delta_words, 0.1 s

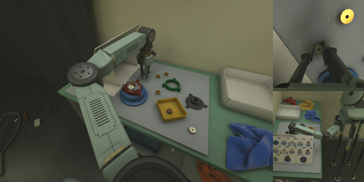R 49 425 569, 0 100 0, 65 0 -76, 23. Base. Head 18 45. Camera 459, 0 71 71, 100 0 0

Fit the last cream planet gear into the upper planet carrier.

R left 1 up 13 near 4 cw 1 close 8 B500500500 E500500
